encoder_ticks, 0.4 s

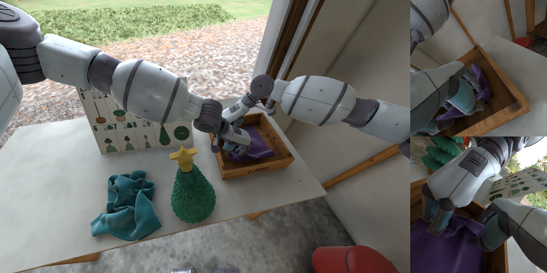R joints 99 49 -83 102 107 -61 -58, 651 -104 42, 1 2 -100, -20 98 2, 22, tips 21 37 153, 30 79 155, 6 80 155. L joints 127 25 -120 118 65 -28 28, 543 -127 37, 1 0 -100, -19 98 0, 22, tips 21 -37 153, 30 -79 154, 6 -79 154. Torso joints 418. Base. Head 0 52. Camera 219 0 563, 62 0 -78, 0 -100 0
3179,2602,1104,3208,3266,1351,1387,22,21,37,153,30,79,155,6,80,155,3491,2329,682,3390,2786,1725,2363,22,21,-37,153,30,-79,154,6,-79,154,418,0,0,2048,2048,2635

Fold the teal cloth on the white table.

3215,2614,1121,3228,3287,1319,1412,22,22,36,154,30,79,155,5,80,155,3555,2326,688,3408,2860,1724,2346,22,21,-36,153,29,-80,154,6,-79,155,415,0,0,2048,2047,2635
